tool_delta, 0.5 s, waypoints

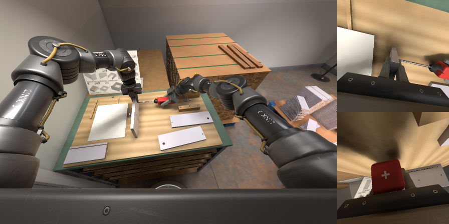R -39 577 539, -75 65 -7, 10 1 -99, 42. L -218 539 519, 0 100 1, 99 0 13, 16. Base. Head 0 52. Camera 1514, 0 79 61, 100 0 0

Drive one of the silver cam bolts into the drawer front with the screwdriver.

R490502511499499501490 L498514500494499502484 B500500500
